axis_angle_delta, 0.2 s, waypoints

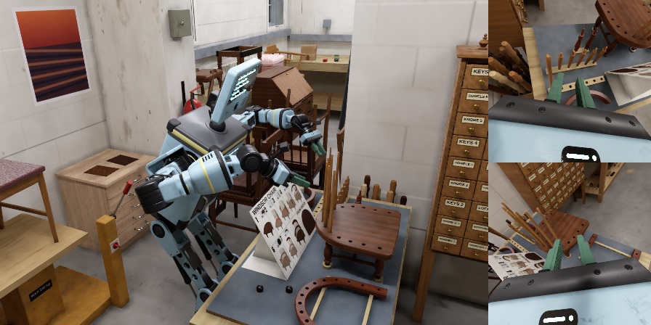R 578 -280 1205, 67 55 -50, 63 -77 -1, 30. L 465 432 1026, 68 -33 -65, -44 -90 0, 24. Base. Camera 890 -1379 1755, -40 83 -39, 91 42 -2

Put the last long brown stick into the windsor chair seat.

right position: 0.0 0.0 0.0
left position: 0.9 2.2 -3.9; rotation: 0.58 0.36 0.74 0.2
base: 0.0 0.0 0.0
